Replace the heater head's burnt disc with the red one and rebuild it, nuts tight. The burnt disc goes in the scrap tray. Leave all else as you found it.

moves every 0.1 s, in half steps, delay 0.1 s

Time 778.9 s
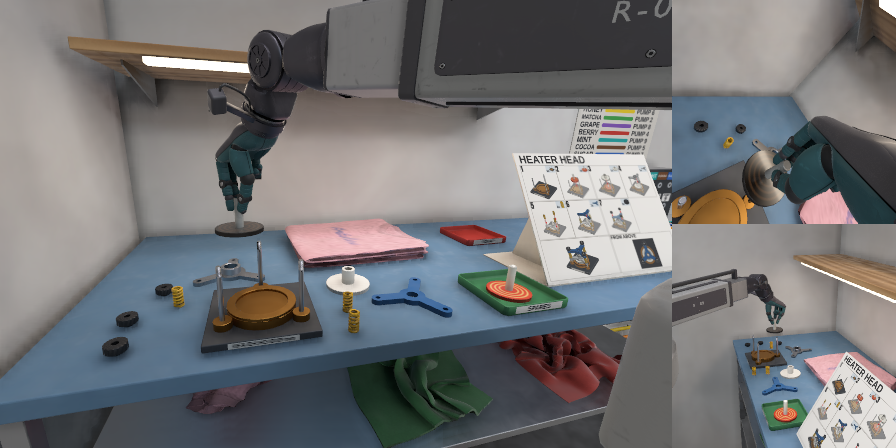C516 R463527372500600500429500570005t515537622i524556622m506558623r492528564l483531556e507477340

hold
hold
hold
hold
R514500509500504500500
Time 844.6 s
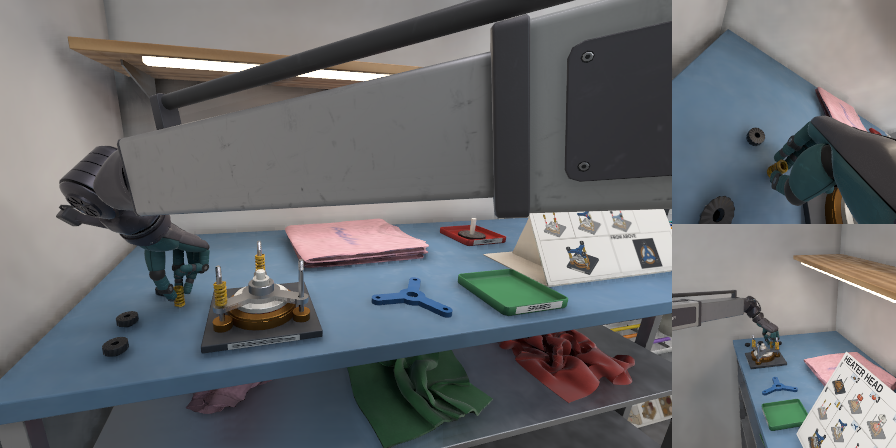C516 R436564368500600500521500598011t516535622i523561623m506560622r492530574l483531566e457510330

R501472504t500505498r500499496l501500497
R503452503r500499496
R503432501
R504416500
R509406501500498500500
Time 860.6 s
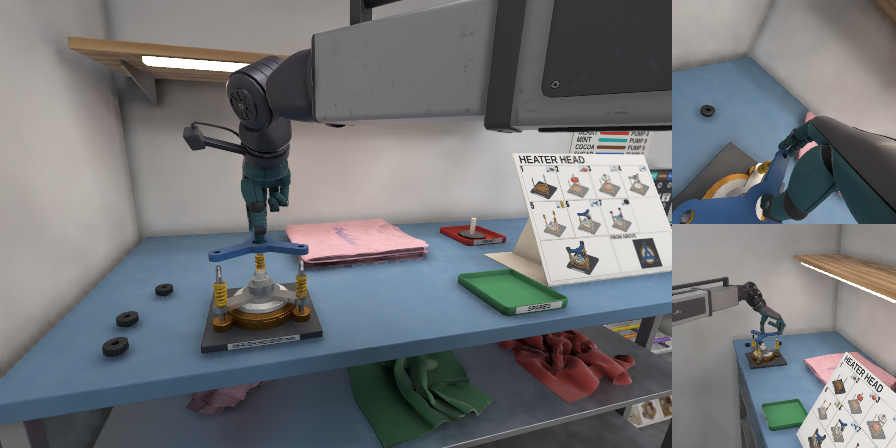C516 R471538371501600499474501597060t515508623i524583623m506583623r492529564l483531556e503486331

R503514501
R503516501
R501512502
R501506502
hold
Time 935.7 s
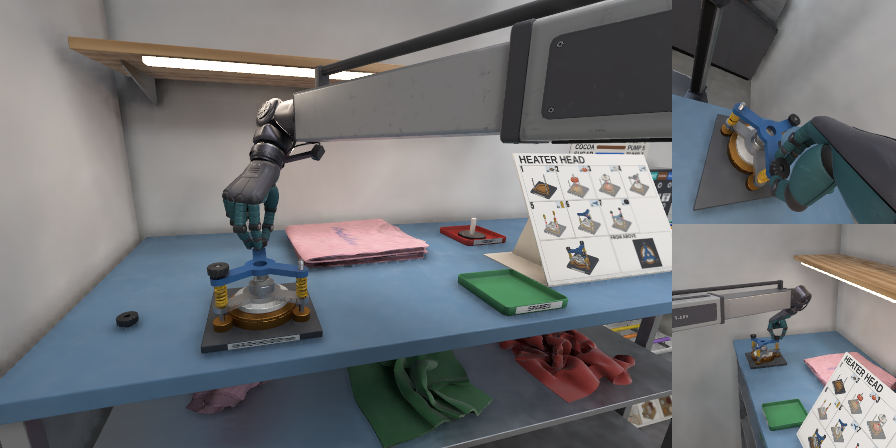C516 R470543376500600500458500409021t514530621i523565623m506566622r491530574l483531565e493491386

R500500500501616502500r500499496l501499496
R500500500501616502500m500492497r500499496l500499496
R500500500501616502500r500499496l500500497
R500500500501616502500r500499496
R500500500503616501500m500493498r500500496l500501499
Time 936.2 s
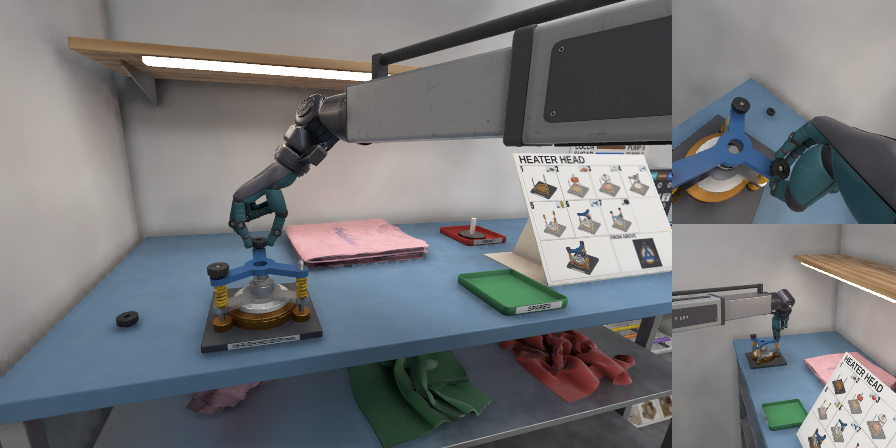C516 R470543376501600499400501494021t515529621i523565622m506565622r492528568l483530559e513491366

R501500502503614501500
R501500502503612501500
R499500503502610499500r500500497l501500500
R499500503502610499500
R499500503502614499500
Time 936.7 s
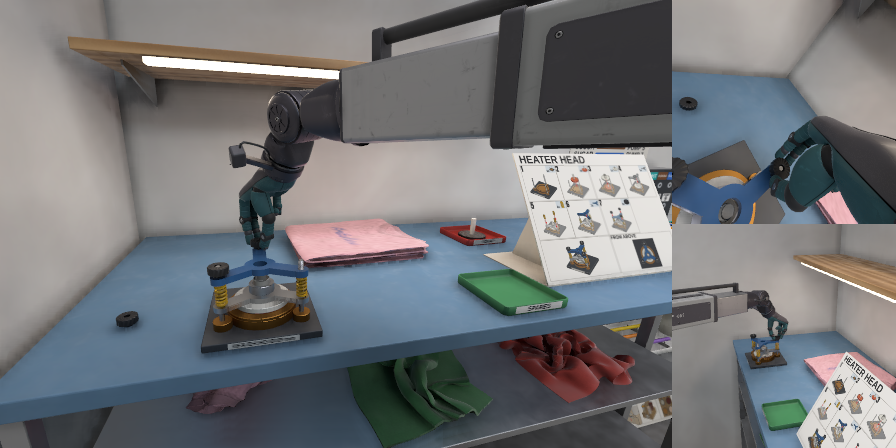C516 R470543376500600498444502583021t514529621i523565622m506565622r492528565l483531557e510491342

R500500504502616499500
R501500504501616497500
R501500504501616497500
R501500504501618497500
R501500504499618498500
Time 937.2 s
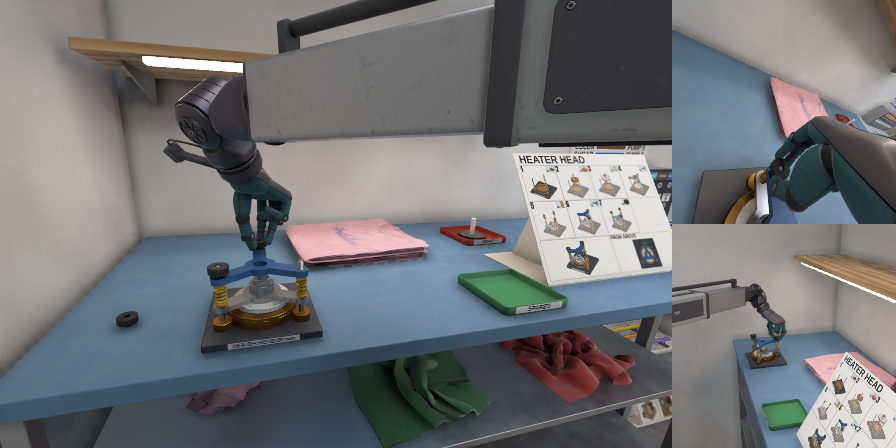C516 R470544376498600500546501589021t514529621i523565622m506565623r492528565l483531557e486491336

R501500504499616496500
R503498503499602496500
R503498503499558498500
R503498503497520499500
R503498503
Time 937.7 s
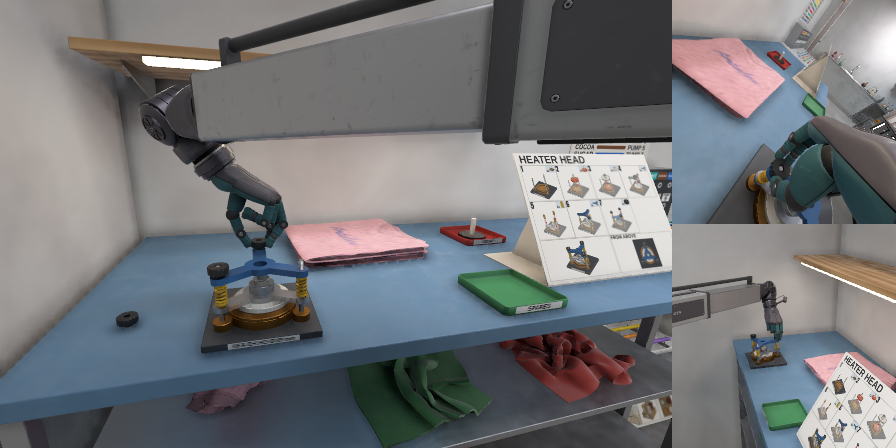C516 R470544376499600501596500529021t514529621i523565622m506565623r492528565l483531557e466491351

hold
Rt502511497i499495499m500495498
R503498503500498500500t501503500i500499500m500499500r500500499l500500501
R503498503500496500500t500499500i500501500m500501500r500501500l501500500
Rr499500500l501500500
Rt500500499i500501500m500501500r500500499l501500500
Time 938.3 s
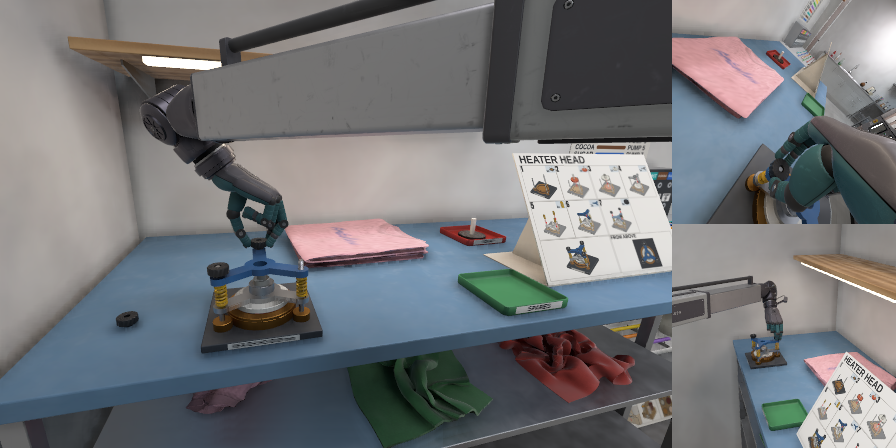C516 R470543376500600500596500529023t514527622i523565622m506565623r492529565l483531557e466491352

R501500502i500502500m500502500r500500499l499500500
R501500502500486500500t500499499i500503500m500503500l500500501
R501498502500442500500t500498500i500502500
R500496500500404500500i500499500
R502496499501388502500i500501500m500503500r500500503l500500504
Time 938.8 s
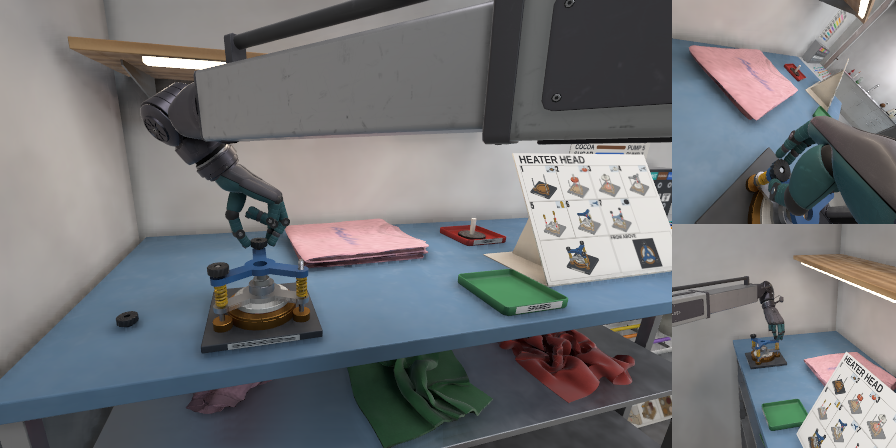C516 R470543376500600499583501555029t514525621i523568622m506569623r492529565l483531556e469491348

R502498499501384502500t501499500i500502500l500500505
R502498499503384501500i500503500r499502509l499501510
R503498501501384502500l500501506
R503500501501384502500r500502506
R503500501501386504500i500501500r500501503l500501502
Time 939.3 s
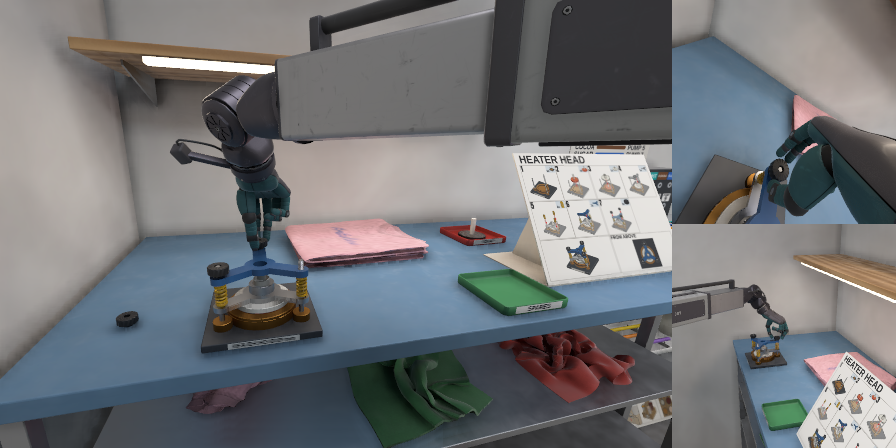C516 R470543376501600499491502600032t515524621i523570622m506571623r491530575l482531565e494491336

R502498499501388504500r500501503l500501505
R503498501500390504500
R503500503499390503500
R503500503499390503500l500500502
R503498503499388503500
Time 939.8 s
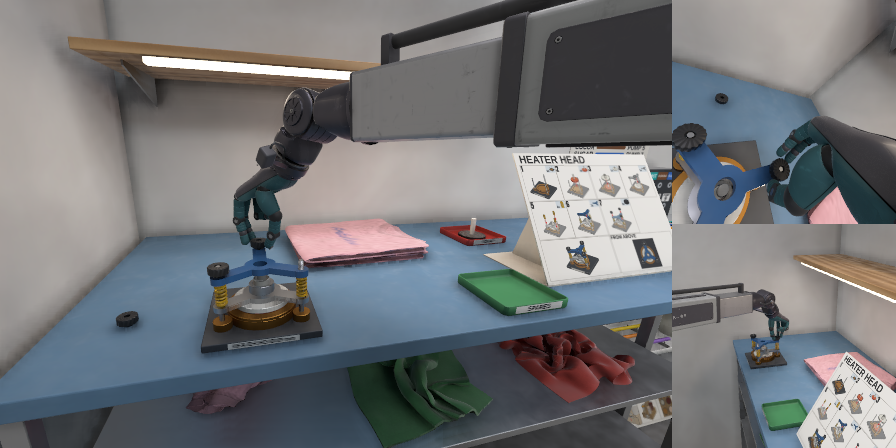C516 R470543375502600500410501543033t515524621i523571622m506571623r491532579l482532570e513491348

R503498503497384503500
R503498503497384503500
R501498504496384501500
R501498504496384500500
R501498504497384499500
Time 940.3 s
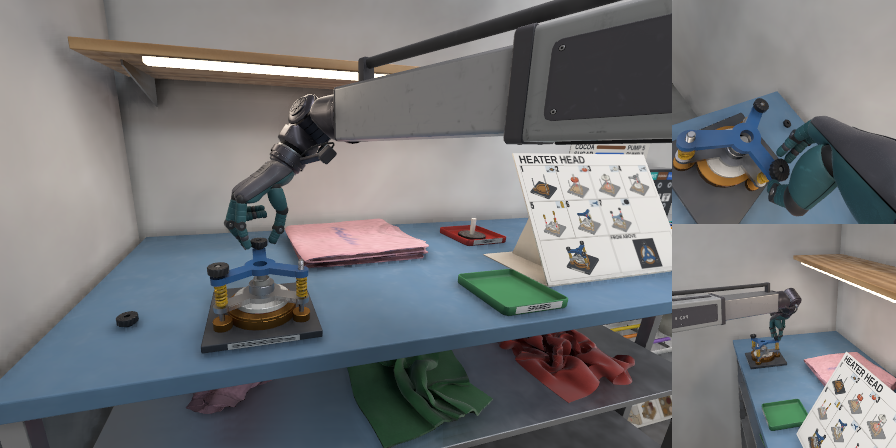C516 R470543376500600501419501442033t515524621i523571622m506571623r491532579l482532570e509491373

R503500503498384501500
R501502504497392499500
R501500504497432497500
hold
hold
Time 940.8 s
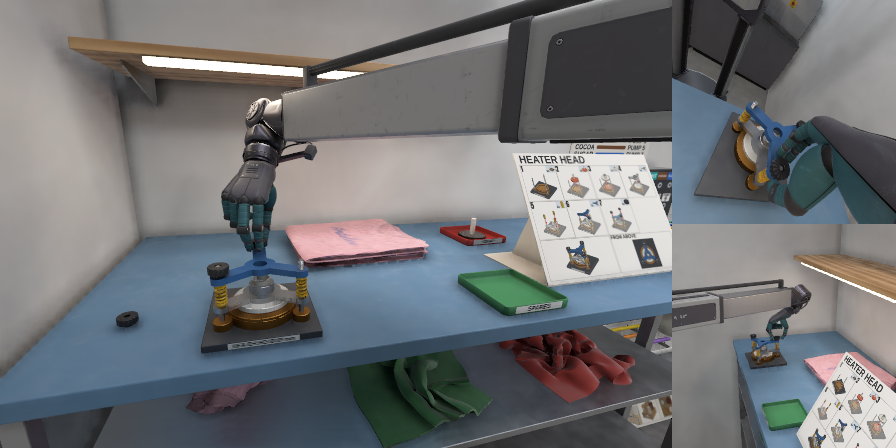C516 R470543376500600500489500401033t515524621i523571622m506571623r491532579l482532570e488491386

hold
Ri500502500m500499500
Rt500504500i500498500m500495500
Ri500494500
Ri500492500m500495500
Rt500503501i500498501m500496500
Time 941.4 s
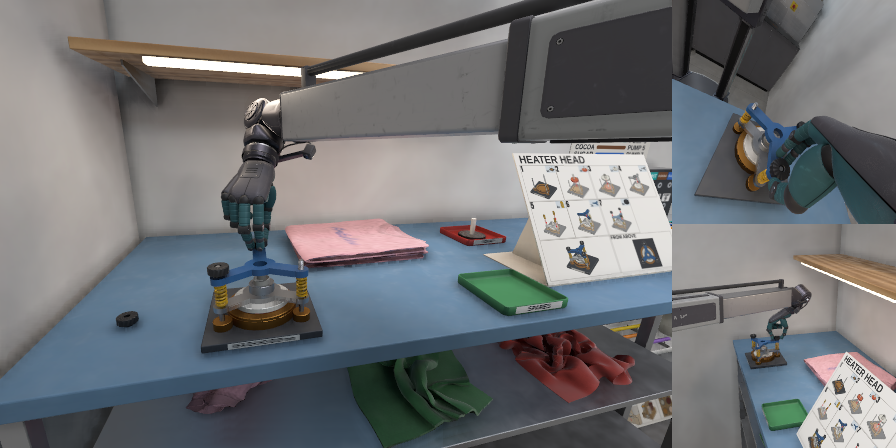C516 R470543376500600500489500401026t515527621i523568622m506567623r491532579l482532570e487491386

Ri500498501m500501500
Rt500501500i500498500
Rt501505498i500497499m500495498r500499498l500500499
Rt501512496i499494498m500491497r500499496l501499497
Rm500492498l501499496
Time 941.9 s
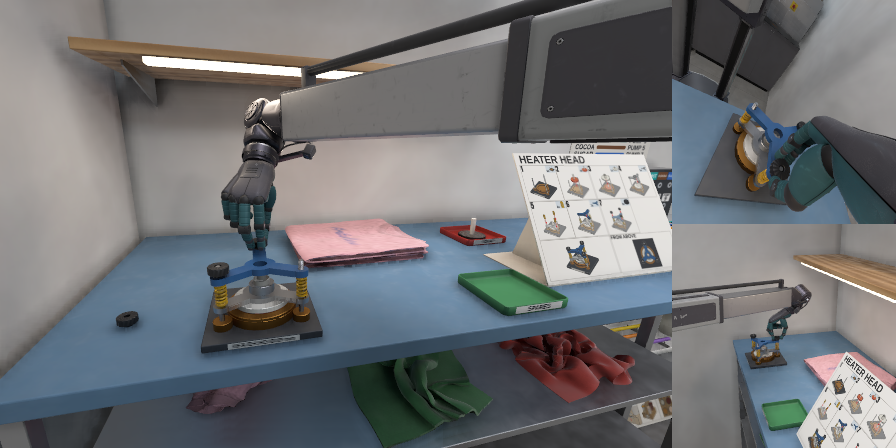C516 R470543376500600500489500401022t515529622i524565623m506566623r491531578l482532570e487491386

R501500502500508500500i499494499r500499496l502499496
R500500500501548502500t501511497m500493498r500499496l502500496
R500500500501590502500m500492498r500499496l501500496
R502500499500610500500t500513496i499493498m499492497r500499496l501499496
R501500502498616501500t501515495m499491497r500499496l500499496
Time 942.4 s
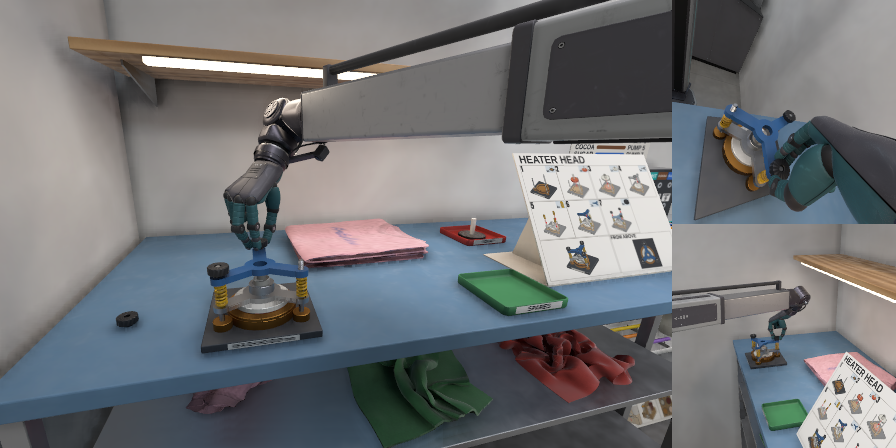C516 R470543376500600500447500415020t515529622i523564623m507565623r492530572l484531563e496491384

R501500502499616503500t501517494i499493498m499490496r500499496
R501500502501616502500r500499496l500500498
R501500502503616501500r500499496l500501498
R501500502503614501500r500500496
R501500502502612499500
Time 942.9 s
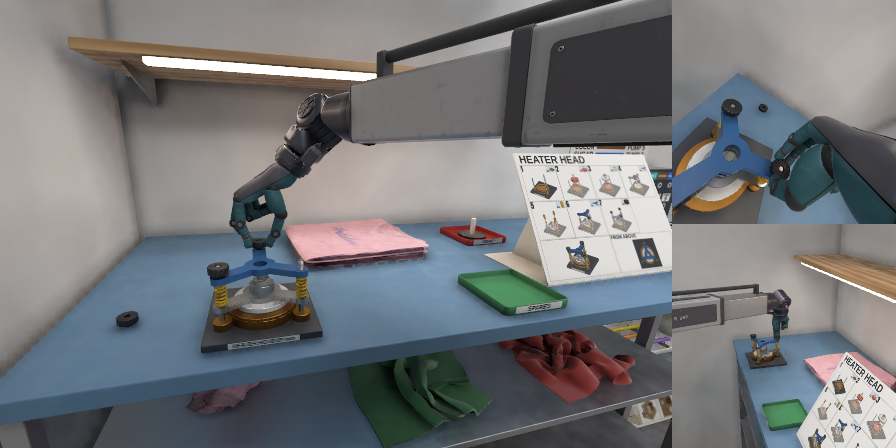C516 R470544376501600499400501507020t516530621i524564622m506565623r492528567l483530558e514491363

R501500502502612499500
R501500502503610501500r500500497
R501500502502610499500
R501500504501612497500
R501500504501614497500
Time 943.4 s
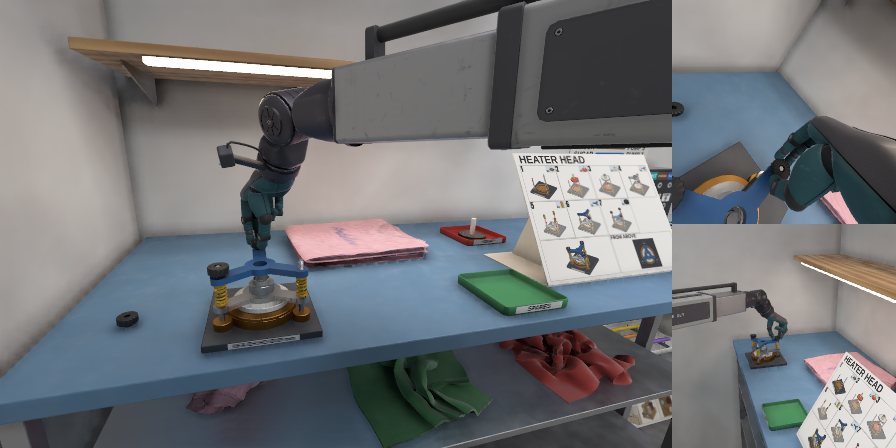C516 R470544376499600498455502590020t516530621i524564622m506565623r492529565l483531557e508491340

R501500504503616497500
R501500504501616497500
R503500503501616497500
R503500503499616496500
R503500503499616496500
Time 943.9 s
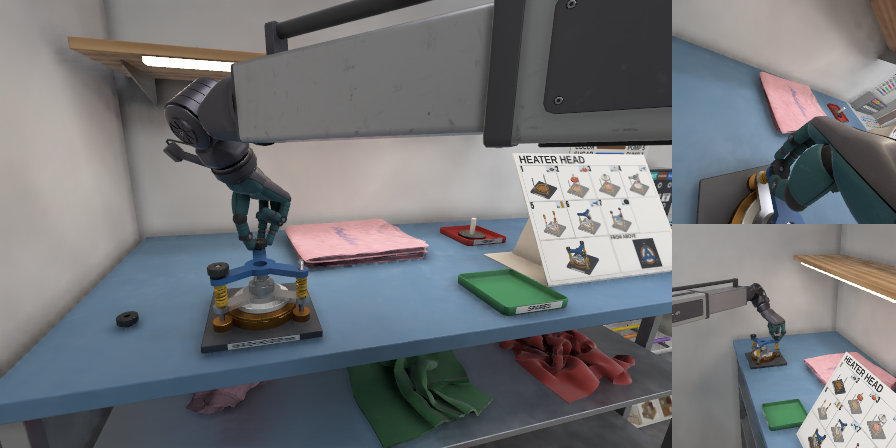C516 R470544376498600500557501582020t516530621i524564622m506565623r492528565l483531557e482491337

R503500503499614496500
R503498503497578497500
R503498501497532497500
R503498501
hold
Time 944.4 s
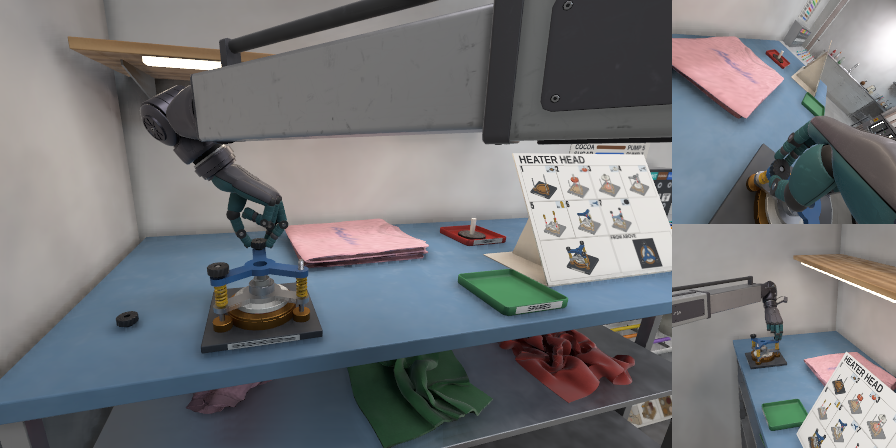C516 R470544376499600500596500528020t515529621i524563622m506565623r492528565l483531557e466491352

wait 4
Rt500517494l501500500
hold
hold
Rt500516495i499494499m500491497
R503498501500498500500t500508498i500497500m500496499r500500499
R503498501500496500500t500500499i500500499m500500499r500500501l500500501
Rt500499500i500501500m500501500r499500500l500500501
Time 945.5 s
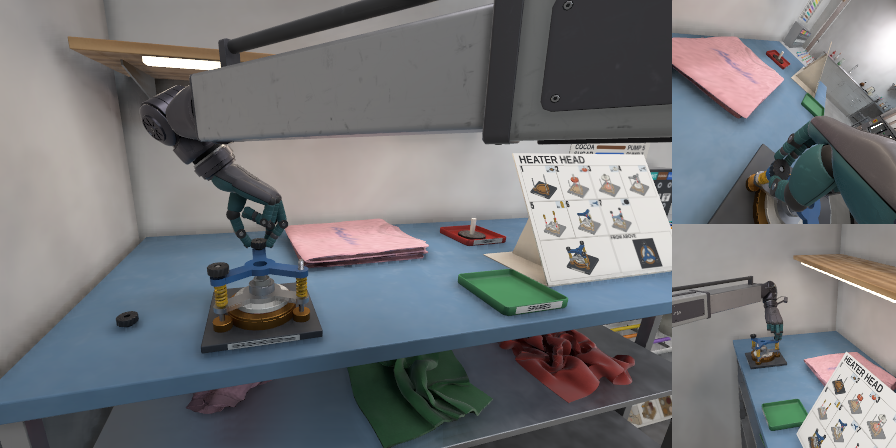C516 R470544376500600500596500529021t515529622i524564623m506565623r492528564l483531556e466491352

Rr500500499l500501500
Ri500501500m500501500r500500499l500500499
R503498501500492500500t500499500i500502500m500502500
R501498502500452500500t500497500i500504500m500504500
R501496502501410502500i500502500m500503500l501500501
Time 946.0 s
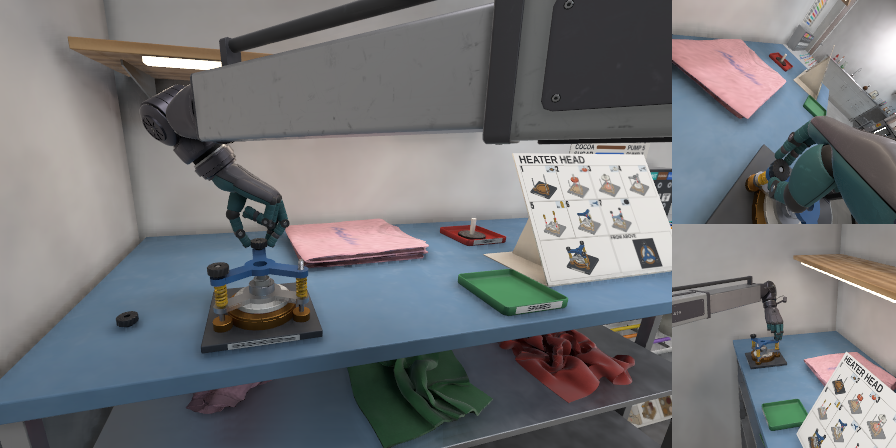C516 R470543377500600500593500536026t515526622i524566623m506568623r492528565l483531556e467491351

R502496499501390502500i500502500m500502500r500500502l500500502
R502498499500384500500i500502500m500501500r500501505l500501505
R502500499501384502500i500503500r500501505l500500506
R503500501501384502500r499503507l500501510
R503498501501384502500r499502507l500500505
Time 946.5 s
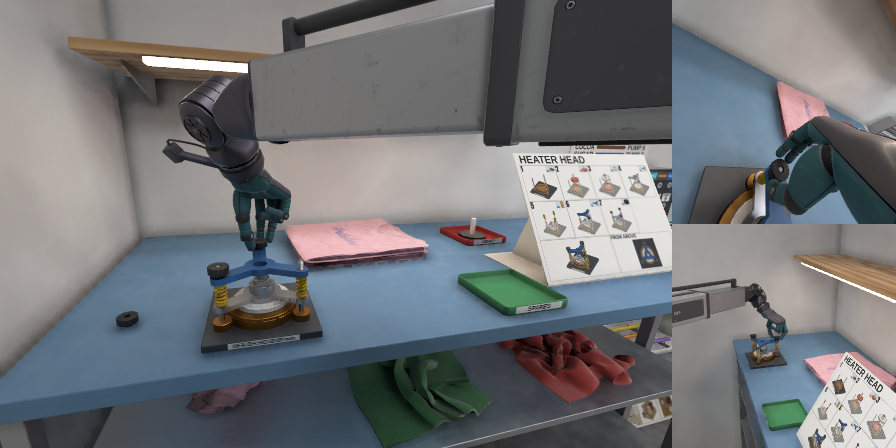C516 R470543376501600498517502598031t515524622i524570623m506571623r492529570l483531561e487491336

R502498499501384504500i500501500r499501506
R502500499501386504500l500501502
R503500503501390504500r500500502l500501505
R503500503500392504500
R503498503499390503500
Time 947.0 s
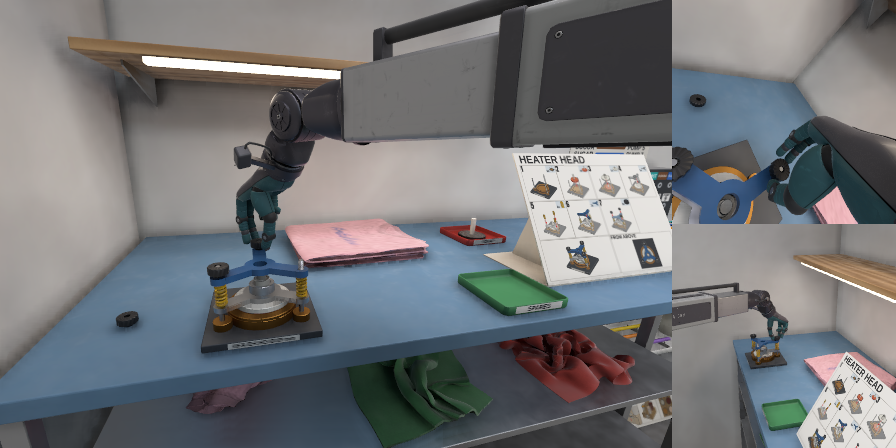C516 R470543375502600500423501564032t515524622i524571623m506571623r491531578l483532568e510491343

R503498503499388503500
R503498503497386503500
R503498503497384503500
R501498504496384501500
R502498506496384501500
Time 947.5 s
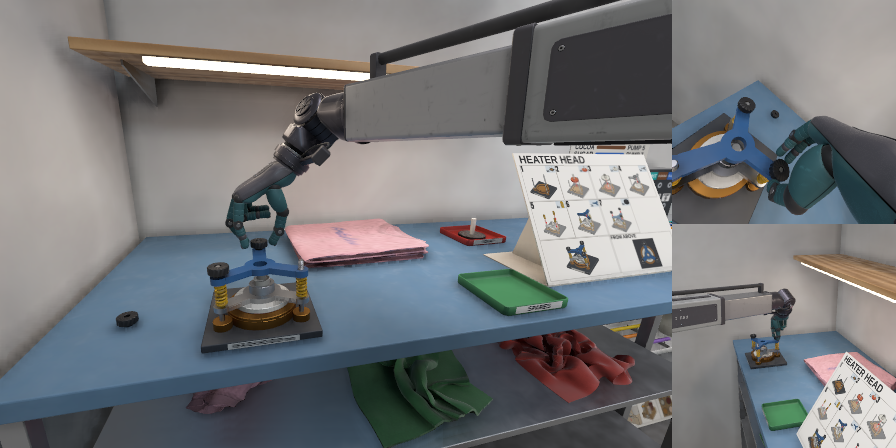C516 R470543375500600501406501465032t515524622i524571623m506571623r491531578l482532569e513491367

R501498504498384501500
R503500503497384499500
R501502504497388497500
R501502504497424499500
R501500502497468499500
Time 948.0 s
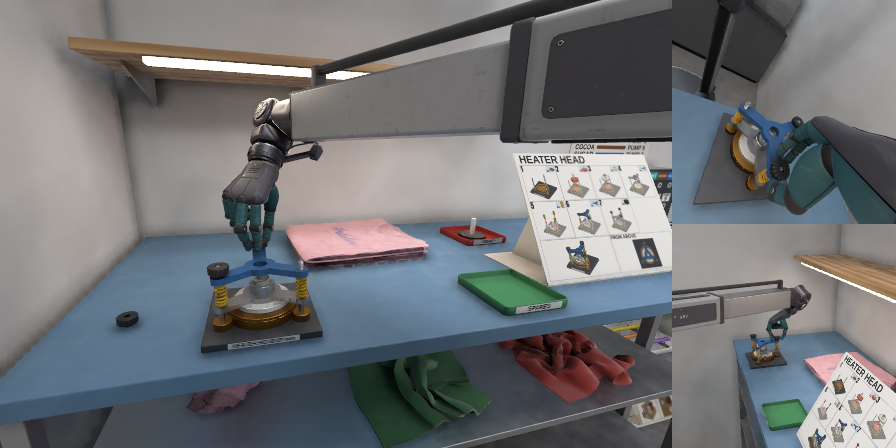C516 R470544376499600500482500402032t515524622i524571623m506571623r491531578l482532569e492491385

Rl500500501
hold
Rt500501500i500501500m501499500
Rt500504500i500498500m501496500
Rt500505500i500495500m500495500
Ri500494500m500495500
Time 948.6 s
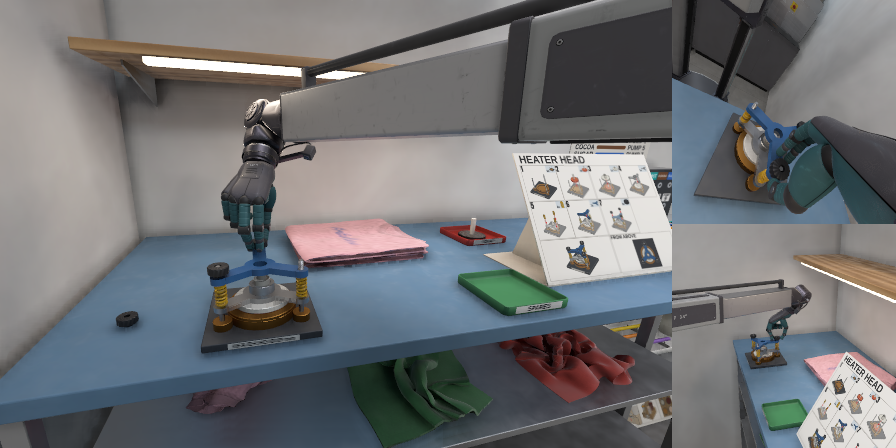C516 R470544376500600500489500401028t515526622i524571623m507568623r491531578l482532570e488492386

Rt500499500i500497500m500496500
Ri500497500m500500499
Rt500504499i500501500m500498499
Rt501511497i499497499m500495498r500499497l500500499
Rt501517495i499494499m499491497r500499496l501499496
Rt502518494i499493498m499490496r500499496
R503498501500502500500t502515495i499494499m499491497r500499496l502499496
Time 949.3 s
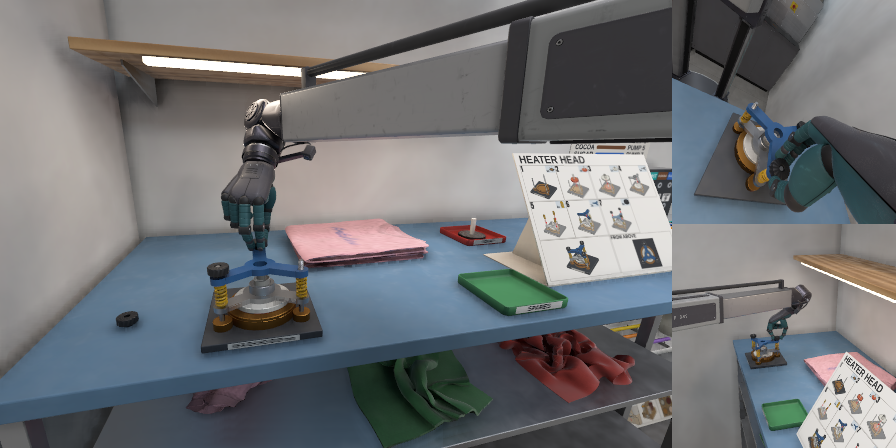C516 R470544376500600500489500401022t515529621i523565622m506566623r491530577l482532568e488492386

R502498499500538500500t502511497i499496499m500493498r500499496l501500496
R502500499500584500500r500499496l501500496
R502500499500610500500t501512497r500499496l501500496
R500500500501616502500t501514496i500495499m500492497r500499496l501500496
R500500500501616502500t501516495i500494499m500491497r500499496
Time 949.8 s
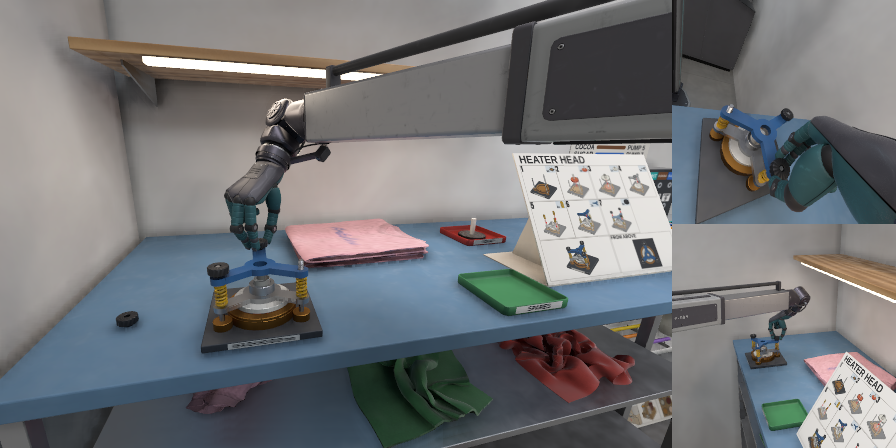C516 R470544376501600500442500419022t515529622i523565622m506565623r492529571l484531561e500492382

R500500500501616502500t502517494i499493498r500499496l500500498
R500500500501616502500r500500496l500500498
R500500500501616502500
R501500502501616502500
R501500502503612501500i499494499r500500497
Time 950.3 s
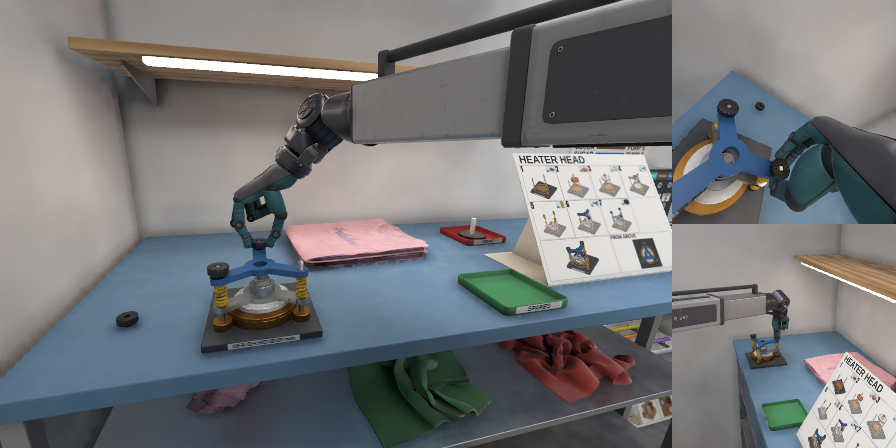C516 R470544376501600499401501513021t515529622i523565622m507565623r492528566l484531557e515491359

R501500502502610499500
R499500503502610499500
R499500503502612499500
R499500503502614499500
R500500504501616497500
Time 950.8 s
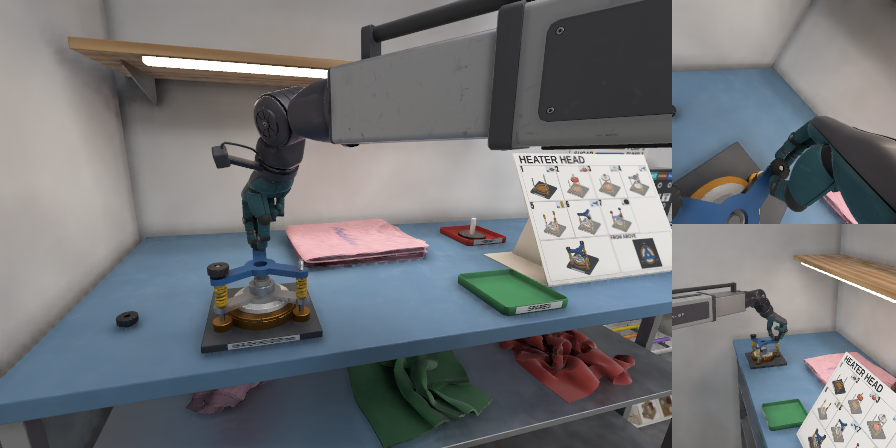C516 R470544376499600498461502592021t515529621i523565622m507565623r492528565l484531556e505491338

R501500504501616497500
R501500504501618497500
R501500504501616497500
R501500504499616496500
R501500504497616497500
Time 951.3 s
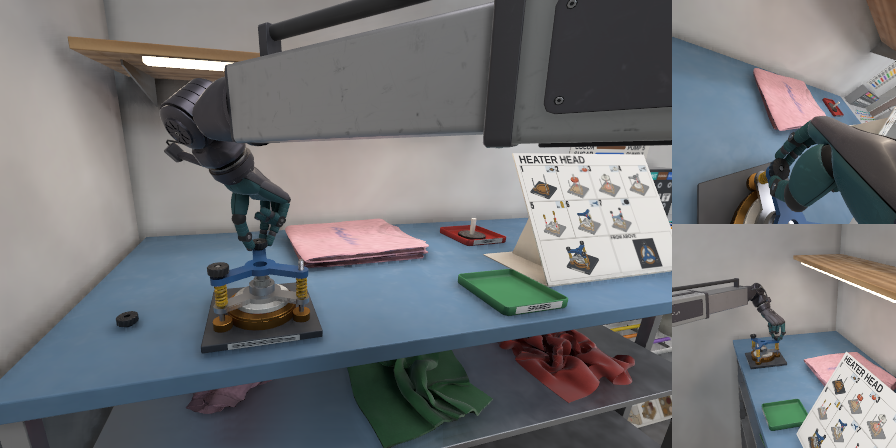C516 R470544376498600500563501578021t515529622i523565622m507565623r492528565l484531556e478491339

R501498504499586496500
R503498503499540498500
Rm499490496r500501498
hold
Rt503516495m499491496
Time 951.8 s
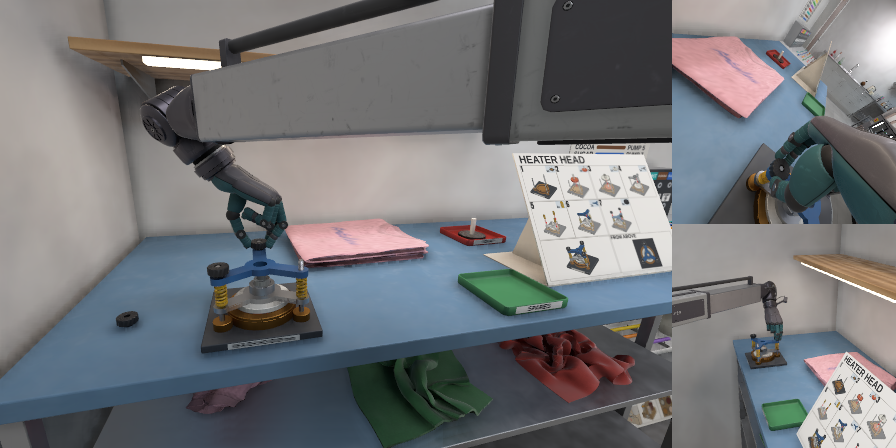C516 R470544376499600500596501529021t514529621i523564622m506565623r492528565l484531556e466492351

Rt502508498i500498500m500496499r500500499
R503498501499498498500t499500500i500501500m501500500r500499500l500500501
Rt500499500m501501500l500500501
R501500502500498500500i500501500m500501500l501500500
Ri500501500m500501500l501500500
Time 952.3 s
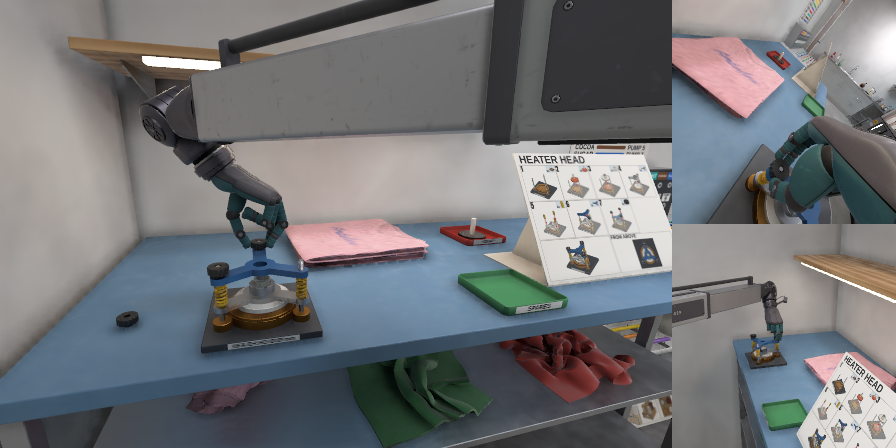C516 R470544376500600500596500530024t514526622i523565623m507566623r492528565l483531556e466492351

Rt500499500i500502500m500502500
R503490501500496500500t500495500i500506500m500507500r500501501l500500502
R503476501500490500500t501491500i500510501m500510500r500500503l499500508
R496466500500478500500t501491500i500511501m500510500r499502507l499500507
R487464494498466501500i500507500r499501506l499501509
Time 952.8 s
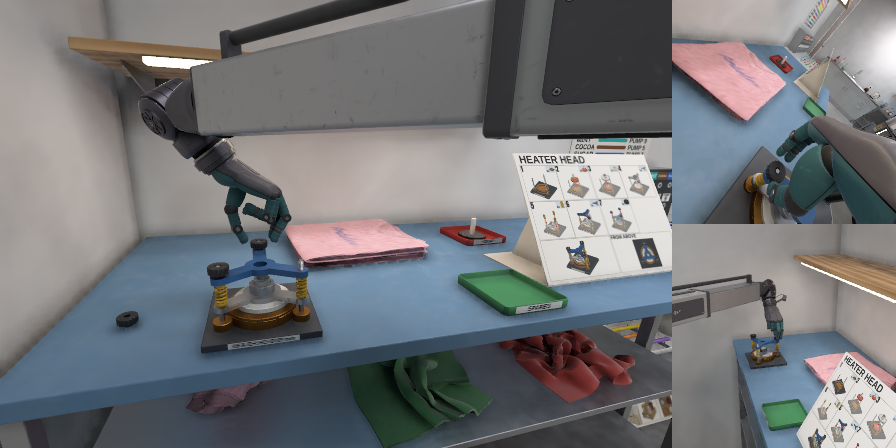C516 R470540376500600500594500535039t514520622i523574623m507575623r492528568l483531560e467490350

R473476487500458500500
R458492480500450500500r500501503l500501504
R440506472500438500500r500501503
R425514467501426502500r500501503l500501502
R416514462501416502500l500501502
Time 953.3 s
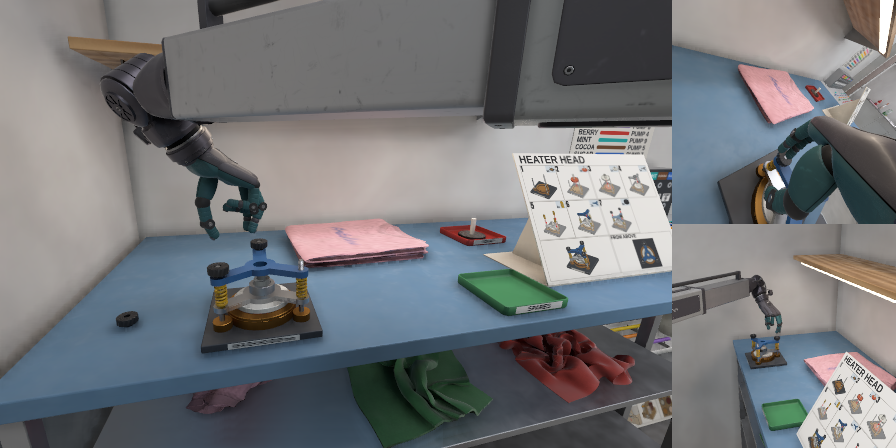C516 R458538371501600499566500575048t514516622i523579623m507579623r492530576l482532567e465486338

R413514459501412502500r500501502l500501502
R413516459501412502500
R413518459499412503500l500500502
R416530462499416503500
R424548463500422504500
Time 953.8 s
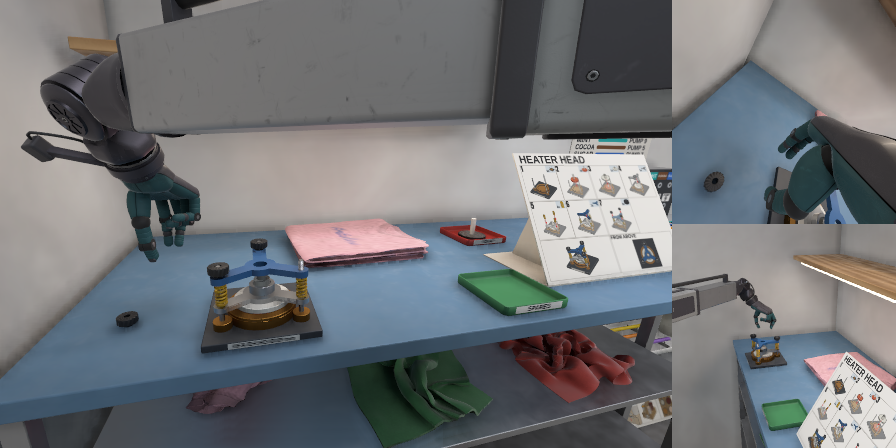C516 R435542359502600500491501600048t514516622i523579623m507579623r492531578l482532570e463489323

R442564471500440504500
R466576485500464504500
R485570495499482503500
R496554500
R501534502
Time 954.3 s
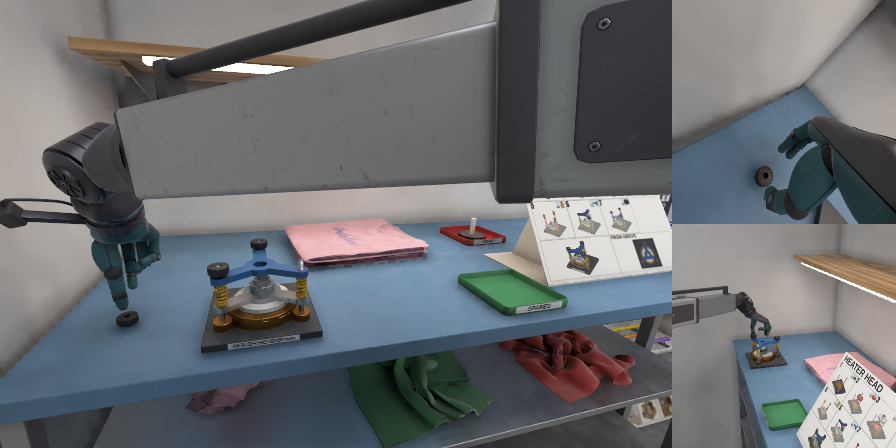C516 R423559353501600500453500589048t514516622i523579623m507579623r492531578l482532570e462504321

R503516503
hold
hold
R501500502
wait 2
Rm500499500
R501506502t501504500i500496500m500496500
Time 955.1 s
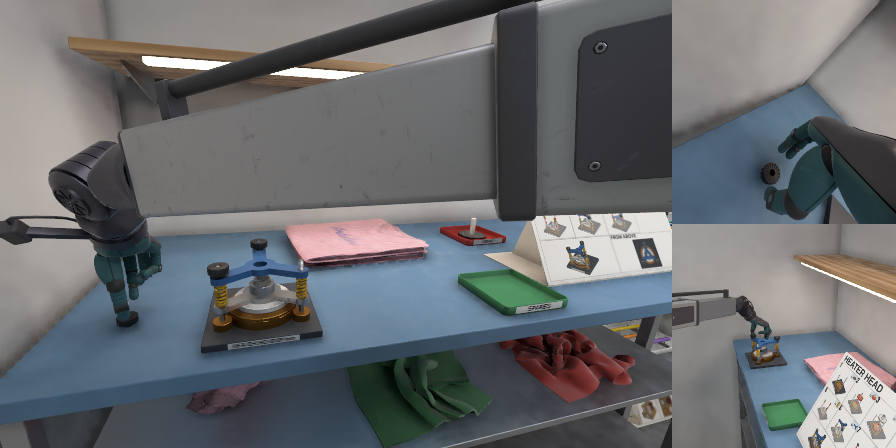C516 R423563353500600500454500589048t514516622i523579623m507579623r492531578l482532570e462508322

R500512500t501505500i500495500m500495500
R500518500i500495500m500495500
R500520500t500502500i500495500m500495500
R501516502t500503500i500495500m500495500
R501512502t500504500i500495500m500495500
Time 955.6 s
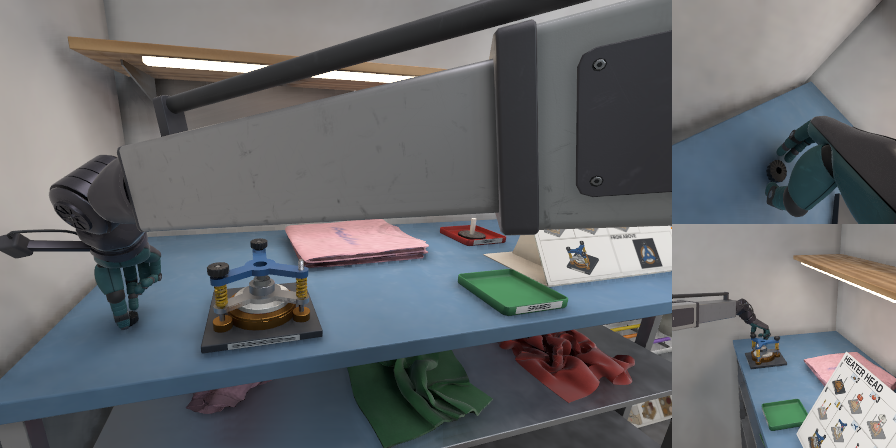C516 R423567353500600500454500589036t515520622i523572623m507572623r492531578l482532570e462511321

Rt500504500i500495500m500495500
R501502502t500504500i500495500m500495500
Rt500504500i500495500m500495500
Rt500505500i500495500m500495500
R503500501t499500500i500495499m500499500
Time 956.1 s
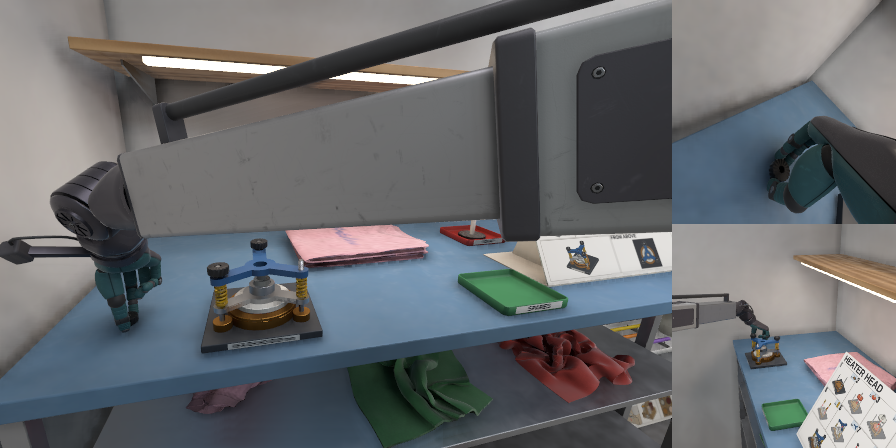C516 R423568353500600500454500589024t515525622i523564623m507565623r492531578l482532570e462513321

Rt500501500i500499500m500498500
Rt501509498i500497500m499495498r500500498l501500500
Rt502516496i499495499m499493497r500499496l501499496
Ri499494499m500493497l502499496
Rt501515496i499493499m500492497r500499496l502499496
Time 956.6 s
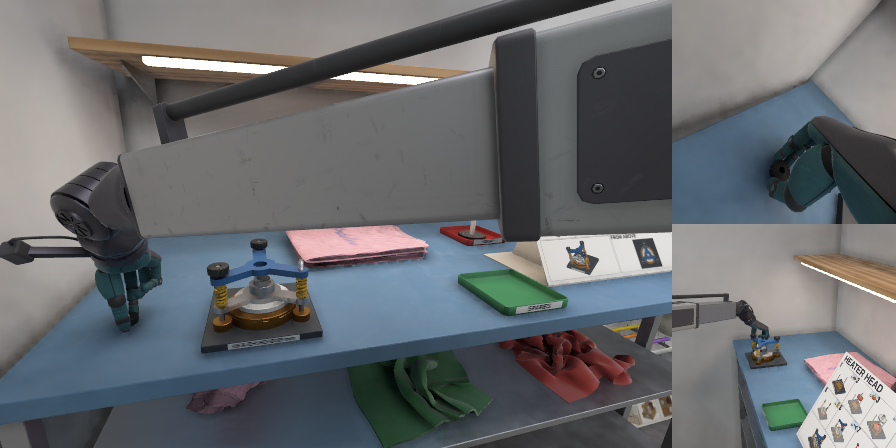C516 R423568353500600500454500589021t515527622i524562623m506563623r492531576l482532568e462513321

R501492504m500491497r500499496l502499496
R501478504r500499496l501499496
R501456502r500499496l501499496
R503434501i499495499r500499496l500500497
R505416502500498500500r500499496l500500497
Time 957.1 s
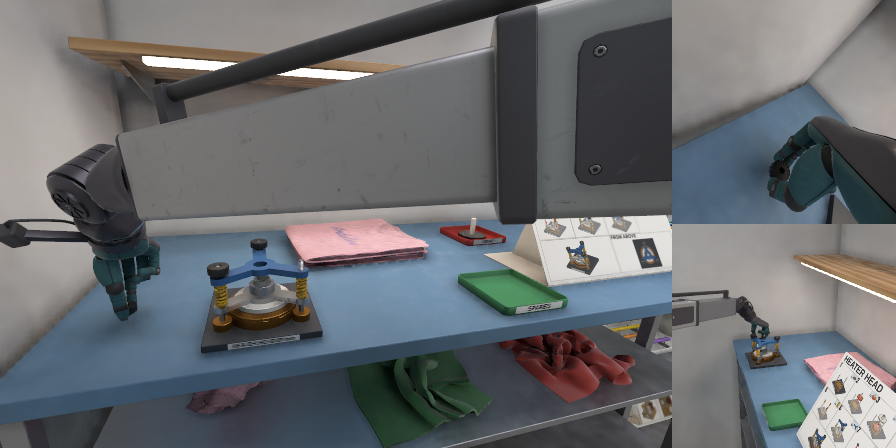C516 R423562353500600500454500589020t515527622i524561623m507563623r492529571l484530561e462509321

R508402503500494500500r500499496
R522400502500478500500t502516495i499494499r500499496l500500498
R546412502500454500500r500500496l500501498
R565436503498432501500t502518494i499493498m499491496
R578466506498418501500t502520493i499492498m499490496r500500497
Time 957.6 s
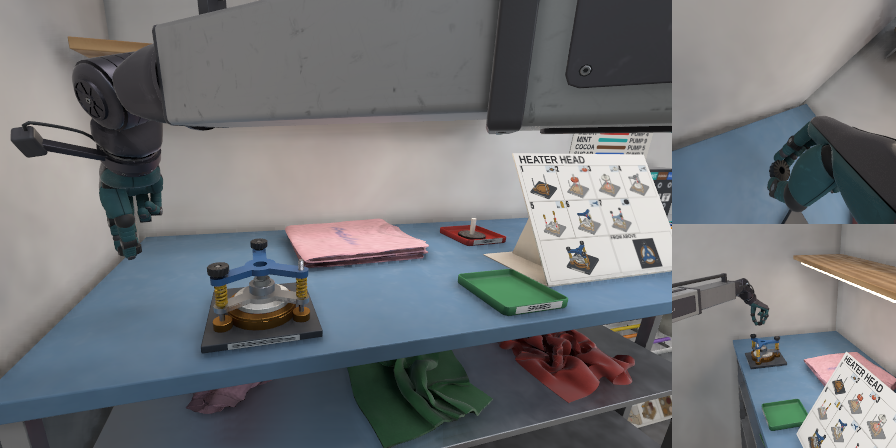C516 R430537353500600500434500575020t515527622i524561623m507563623r492528566l483531557e471488323

R582486507500412500500m499489496r500501497
R584496506498410501500
R585500503498408501500i498491498
R585502503498408501500
R586502505498410501500
